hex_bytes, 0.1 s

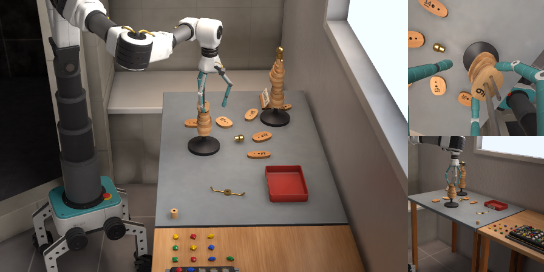R 20 1096 1912, 0 100 0, -100 0 -4, 79, tips 0 -52 199, 37 22 200, -38 20 200. Base. Camera 1285, 0 54 84, 100 0 0

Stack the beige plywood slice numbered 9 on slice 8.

800800800800800800A30800800800800800800800800800800800800
